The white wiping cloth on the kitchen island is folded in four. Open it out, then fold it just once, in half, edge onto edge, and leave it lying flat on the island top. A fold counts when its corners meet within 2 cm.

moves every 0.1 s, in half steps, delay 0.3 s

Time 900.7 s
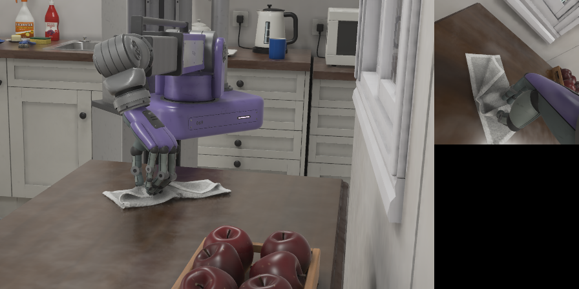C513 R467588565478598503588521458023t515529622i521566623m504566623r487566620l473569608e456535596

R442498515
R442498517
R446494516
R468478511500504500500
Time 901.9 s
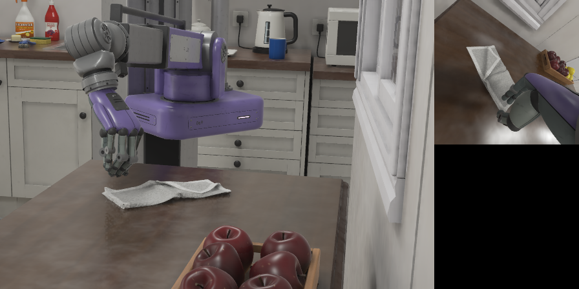C513 R457582570480598508574521436023t515529622i521566623m504566623r487566620l473569608e450530605

R553502501498538500500
R554502503500538500500
R551502501500538500500
R551502501500538500500
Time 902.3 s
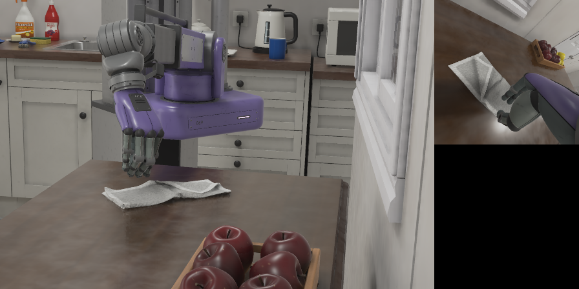C513 R469582570483598514551521416023t515529622i521566623m504566623r487566620l473569608e462530609

R552502503498538498500
R552502503498540498500
R547502502500536500500
R533500501500522500500
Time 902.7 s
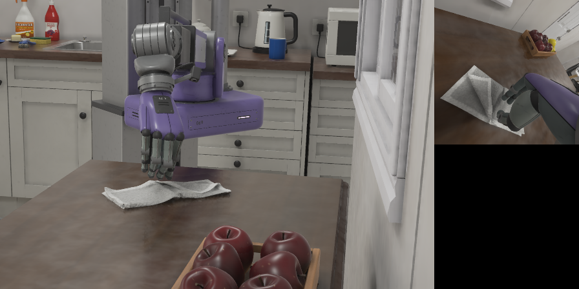C513 R480583570488598518526520406023t515529622i521566623m504566623r487566620l473569608e474531611

hold
R500498502500502500500
hold
hold
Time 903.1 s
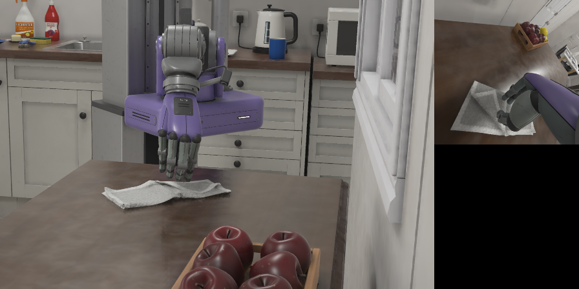C513 R485583571490598519513520403023t515529622i521566623m504566623r487566620l473569608e483531612

R497512497500506500500
R497524495502510500500
R499524496502508500500
R501516506
R505508523
